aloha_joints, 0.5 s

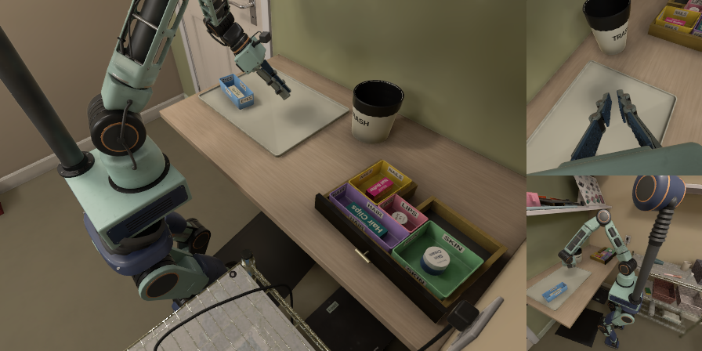R joints 16 35 47 116 100 -65 128, 535 17 123, 38 -52 -77, -76 -65 5, 16. Torso joints 364. Base. Camera -81 -650 712, 41 54 -73, 75 -65 -7
[0.275, 0.613, 0.814, 2.031, 1.753, -1.138, 2.230, 0.12, 0.364, 0.000, 0.000, 0.000]

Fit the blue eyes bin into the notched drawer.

[0.090, 0.669, 0.890, 1.991, 1.711, -1.178, 2.200, 0.12, 0.364, 0.000, 0.000, 0.000]
